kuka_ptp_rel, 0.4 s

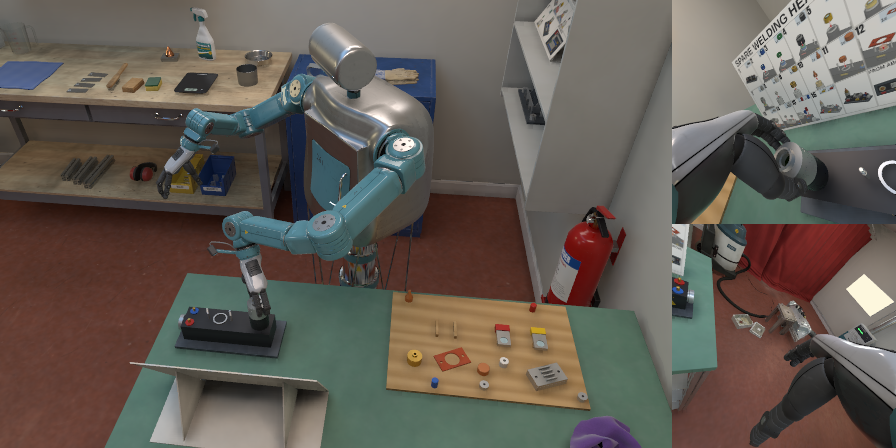R joints 30 47 -16 118 41 -90 31, 472 -315 249, 0 0 -100, 100 0 0, 96, tips 15 -12 123, 21 106 124, 4 106 125. L joints 79 19 -98 84 61 -109 151, 475 174 152, 0 0 -100, -10 -100 0, 53, tips 15 -13 125, 24 -81 126, 6 -81 125. Torso joints 447. Base. Camera 866 1157 1283, -43 -64 -64, -83 56 -1

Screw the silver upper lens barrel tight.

R: PTP_REL {A1 -0.08, A2 -0.02, A3 -0.03, A4 0.01, A5 -0.08, A6 0.06, A7 0.02}
L: PTP_REL {A1 2.44, A2 3.91, A3 -4.47, A4 9.25, A5 -5.41, A6 6.09, A7 -9.66}
L: GRIP(33.5)
L: SET_thumb({thumb_x -0.3, thumb_y -3.8, thumb_z -0.4})
L: SET_index({index_x 0.0, index_y 3.3, index_z -0.4})
L: SET_middle({middle_x 0.0, middle_y 2.5, middle_z 0.0})
